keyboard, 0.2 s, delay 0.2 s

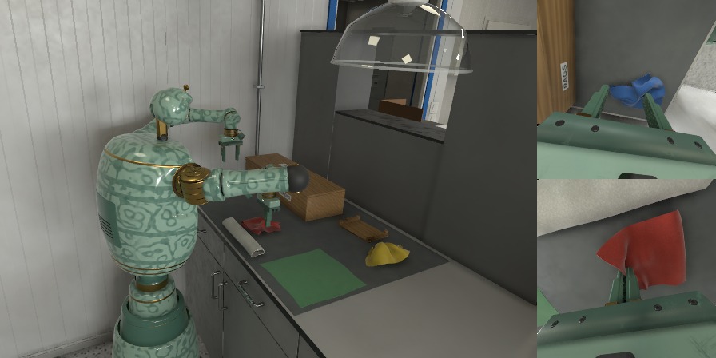R 29 703 1393, 0 100 -1, -48 1 88, 2. L -163 562 1807, 0 100 1, -87 1 -49, 60. Base. Camera 1644, 2 34 94, 100 -5 0

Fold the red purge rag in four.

R> a1 f6 w1 x2
